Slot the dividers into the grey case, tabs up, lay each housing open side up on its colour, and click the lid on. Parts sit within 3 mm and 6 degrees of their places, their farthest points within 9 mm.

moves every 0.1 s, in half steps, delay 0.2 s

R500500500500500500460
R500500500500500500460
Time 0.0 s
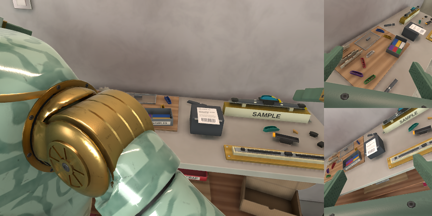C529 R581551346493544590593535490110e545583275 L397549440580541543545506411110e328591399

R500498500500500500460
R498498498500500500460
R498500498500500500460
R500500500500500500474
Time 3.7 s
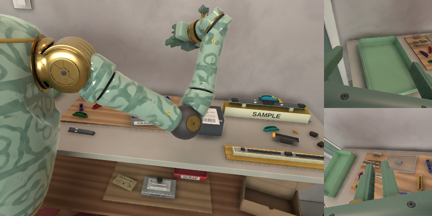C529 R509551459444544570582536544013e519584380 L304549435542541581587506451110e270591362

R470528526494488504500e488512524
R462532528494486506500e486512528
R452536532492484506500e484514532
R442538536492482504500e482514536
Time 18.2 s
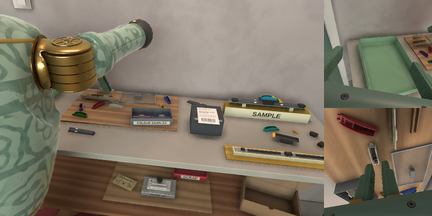C529 R442612484538592498506500600013e478541445 L304549435542541581587506451110e270591362

R450516536502502500500
R474520522
R492514508
R498506502
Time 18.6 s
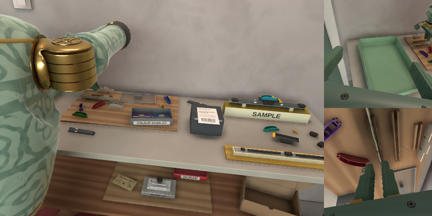C529 R430615491538592497508500600013e463545448 L304549435542541581587506451110e270591362

hold
hold
R506504498500502502500
R510510498500504502500
R508512498
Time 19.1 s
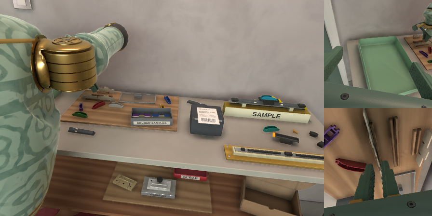C529 R430616492538593498507500600013e463546448 L304549435542541581587506451110e270591362

R502514498
R500524498
R500532500
R500528500
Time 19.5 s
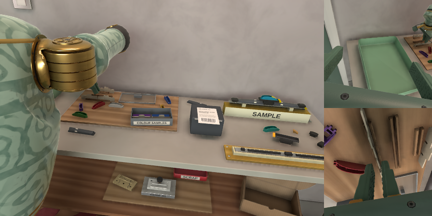C529 R431619491537593497509500600013e463548448 L304549435542541581587506451110e270591362

R500518500
R500508500
hold
hold
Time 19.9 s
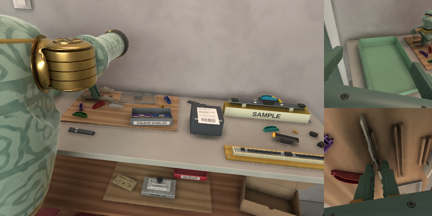C529 R431624492537593497509500600013e462551448 L304549435542541581587506451110e270591362

R500500500500500500487
hold
hold
hold
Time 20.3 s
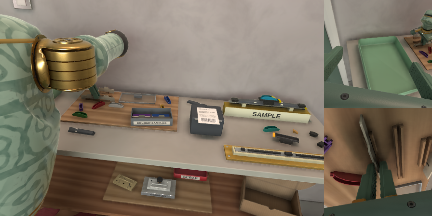C529 R431625492537593497509500600001e462551448 L304549435542541581587506451110e270591362

R500496498
R502478498
R506458498
R522442488
R542442474500498500500
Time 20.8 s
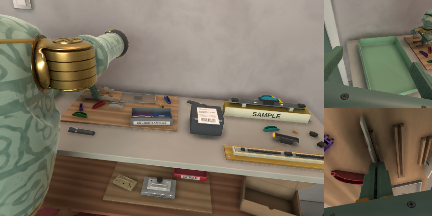C529 R431622492537593497509500600002e464548448 L304549435542541581587506451110e270591362

R566458462498496500500
R584480454498496500500
R592494450498494500500
R592498448498494500500
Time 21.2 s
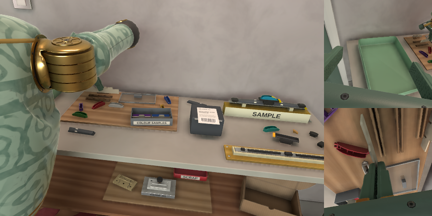C529 R442612486537593498507499600001e480540444 L304549435543541581587506451110e270591362

R592500448498494500500
R592500448498494500500
R592500448498494500500
R590498450500496500500
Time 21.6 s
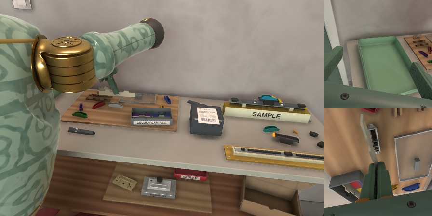C529 R461611475537593500502499600001e499538433 L304549435543541581587506451110e270591362

R590500450500494498500
R590500450498494498500
R584502454498496500500
R572506460500496500500
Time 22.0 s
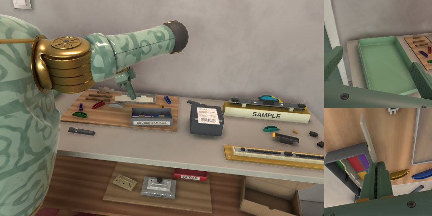C529 R481611464537593502497499600001e515538417 L304549435543541581587506451110e270591362

R552512470
R530516482500498498500
R514512492
hold
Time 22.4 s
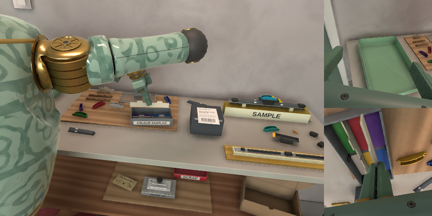C529 R495613457537593503495499600001e523540406 L304549435543541581587506451110e270591362

hold
hold
R496502500
R496504500
R496502500
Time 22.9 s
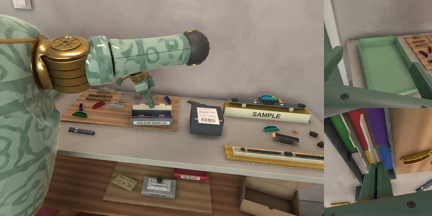C529 R496614456537593503494499600001e523541406 L304549435542541581587506451110e270591362

hold
hold
hold
R500502500
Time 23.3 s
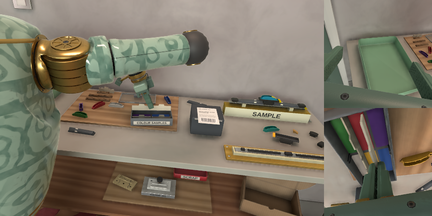C529 R495615456537593503494499600001e522541406 L304549435542541581587506451110e270591362

R500508500
R502512500
R502512500
R500512498
R500514498
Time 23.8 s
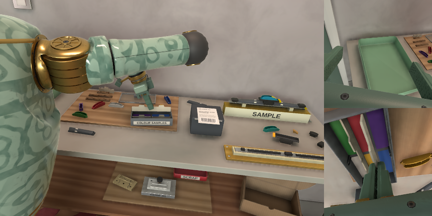C529 R495617457537593503494500600001e522541407 L304549435542541581587506451110e270591362

R500514500500500502500
R500512500
R500508500
hold
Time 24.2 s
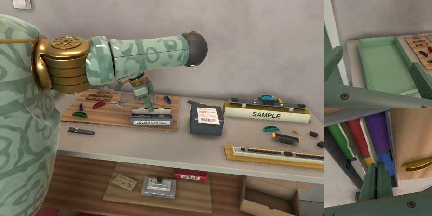C529 R495620457537593503494500600001e522542407 L304549435542541581587506451110e270591362

R500502500
hold
hold
R500512500
R500522498
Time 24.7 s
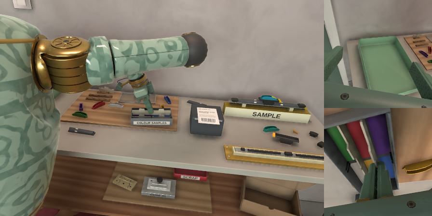C529 R495620456537593503494499600001e522542407 L304549435542541581587506451110e270591362

R500522498
R500518500
R500516500
R502518498
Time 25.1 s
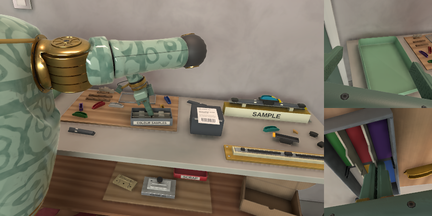C529 R495624457538593503494499600002e521543409 L304549435542541581587506451110e270591362

R502518498
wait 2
R502512498
R502506498
R502504498
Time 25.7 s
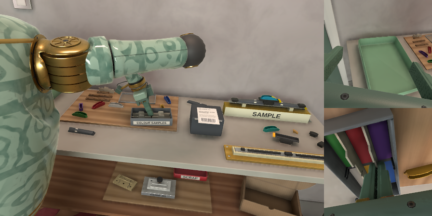C529 R495624457538593503494499600001e521544409 L304549435543541581587506451110e270591362

R502502498500500502510
R502502500500500502508
hold
hold
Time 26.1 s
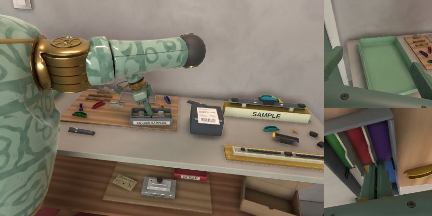C529 R495624457538593503494499600011e521544409 L304549435542541581587506451110e270591362

R500494498
R500478498
R498456500
R492432508500500504500
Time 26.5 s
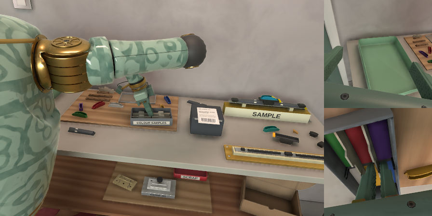C529 R495623456537593503494499600009e522543408 L304549435542541581587506451110e270591362

R480422520502502508504
R458444542506504516500
R438476560508506524500
R426496570508506528500
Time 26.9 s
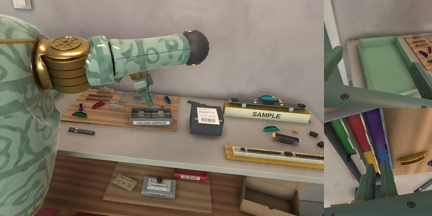C529 R492609460532594504495497600013e522539408 L304549435542541581587506451110e270591362

R422500574508506530500
R422502574510508530500
R422502572510508530500
R422502572508508530500e464510544
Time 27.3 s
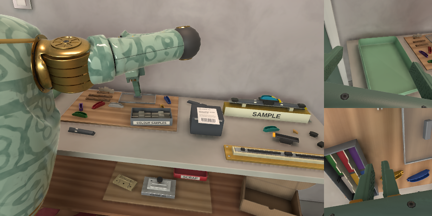C529 R477608475513599508501491600013e515540418 L304549435542541581587506451110e270591362

R424502574508508532500
R424502574510508532500
R424504574508506532500
R422504574508506532500
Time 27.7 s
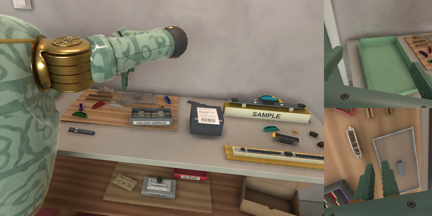C529 R460608491491599514510487599013e507543427 L304549435542541581587506451110e270591362

R424504572508508530500
R432512566506508528500
R444524554506506524500
R466532534504504514500
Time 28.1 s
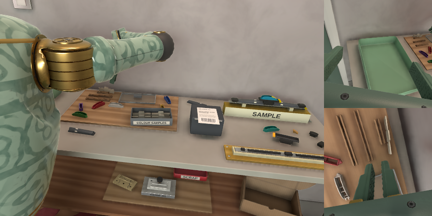C529 R444609506471594519518486597013e496550436 L304549435542541581587506451110e270591362

R486532514502502506500
R496522502502500502500
hold
hold
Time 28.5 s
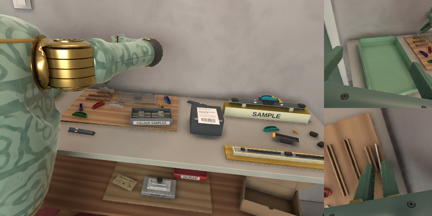C529 R438615512463590521521486597013e492555438 L304549435542541581587506451110e270591362

hold
R498502504
R496506508
R498508506
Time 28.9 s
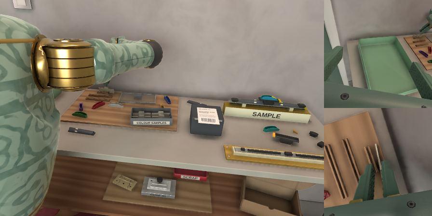C529 R437616513463590522521486597013e492555438 L304549435542541581587506451110e270591362

R500508502
R500518498
R500530498
R500530498
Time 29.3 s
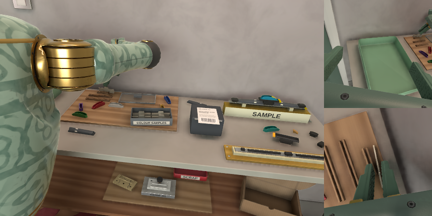C529 R437618513463590522521486597013e490556438 L304549435542541581587506451110e270591362

R500518500
R500508500
R500502498500500500487
hold
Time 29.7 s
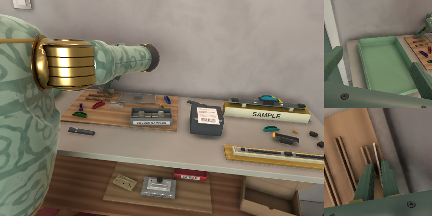C529 R437623513463590522521486597013e489559438 L304549435542541581587506451110e270591362

hold
hold
R500494500
R500474500
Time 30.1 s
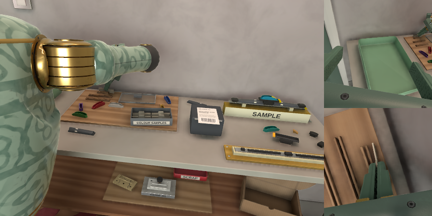C529 R437623513463590522521486597001e489559438 L304549435542541581587506451110e270591362

R504454496500504500500
R526446474496516500500
R550450448492530498500
R568468430492542498500
